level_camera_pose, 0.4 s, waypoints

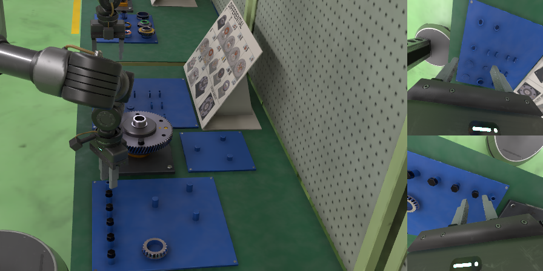R -169 909 1136, 0 100 0, -65 0 76, 32. L -252 826 1701, 0 100 0, 98 0 21, 75. Base. Camera 987, 5 55 83, 100 -9 0
R458727534500600500435500576032 L437707675500600500598500521075 B500500500

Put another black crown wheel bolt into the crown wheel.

R458737534500600500436500577032
